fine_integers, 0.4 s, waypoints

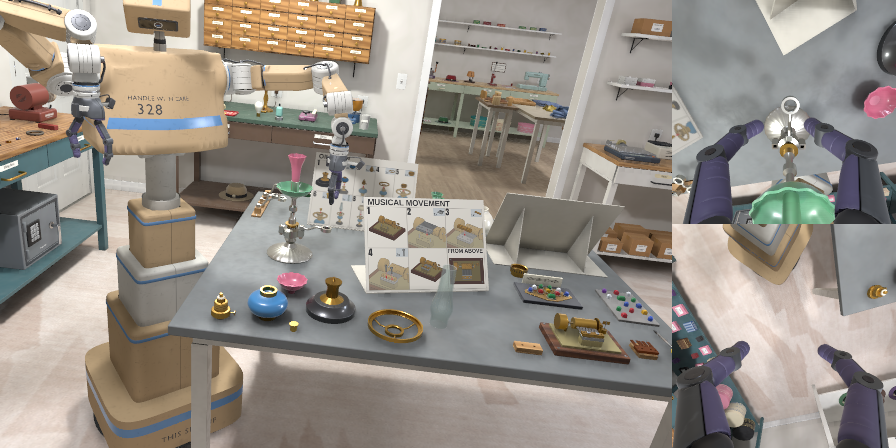R 304 -283 390, 0 0 -100, 86 50 0, 77, tips 0 -47 146, 0 47 147. L 422 421 233, -1 1 -100, 63 -78 -1, 45, tips 0 31 146, 0 -31 146. Base. Camera 1672 -598 766, -72 60 -36, 60 79 10
30384,-28348,38990,-15648,-27210,-57,7720,0,-4717,14578,0,4662,14668,42190,42082,23326,-29568,-10391,79,4519,0,3091,14572,0,-3087,14633,0,0,0

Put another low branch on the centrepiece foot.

30291,-28146,39052,-15643,-27217,-46,7788,0,-4733,14577,0,4694,14668,42120,42219,23281,-29598,-10395,71,4535,0,3125,14573,0,-3080,14639,-4185,590,2008
